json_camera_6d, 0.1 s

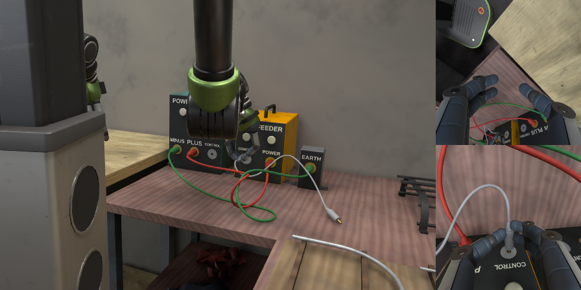R 69 34 1051, -8 93 36, -94 -19 28, 6, tips 0 -11 143, 12 10 146, -12 13 146. L -311 -29 913, 15 94 30, -34 -24 91, 33, tips 0 26 145, 12 -24 147, -12 -24 147. Base. Camera 1219, 4 -97 -23
{"right": {"position": [0.069, 0.034, 1.051], "rotation": [-0.326, 0.315, -0.891, -0.942, -0.189, 0.278], "gripper": 0.006, "thumb": [0.000, -0.011, 0.143], "index": [0.012, 0.010, 0.146], "middle": [-0.012, 0.013, 0.146]}, "left": {"position": [-0.311, -0.029, 0.913], "rotation": [-0.927, 0.242, -0.285, -0.342, -0.237, 0.909], "gripper": 0.033, "thumb": [0.000, 0.026, 0.145], "index": [0.012, -0.024, 0.147], "middle": [-0.012, -0.024, 0.147]}, "base": [0.000, 0.000, 0.000]}

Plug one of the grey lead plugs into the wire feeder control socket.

{"right": {"position": [0.071, 0.047, 1.060], "rotation": [-0.339, 0.305, -0.890, -0.937, -0.195, 0.290], "gripper": 0.000, "thumb": [0.000, 0.016, 0.126], "index": [0.012, -0.012, 0.133], "middle": [-0.012, -0.012, 0.133]}, "left": {"position": [-0.311, -0.029, 0.913], "rotation": [-0.927, 0.243, -0.285, -0.342, -0.237, 0.909], "gripper": 0.033, "thumb": [0.000, 0.026, 0.145], "index": [0.012, -0.025, 0.146], "middle": [-0.012, -0.025, 0.146]}, "base": [0.000, 0.000, 0.000]}
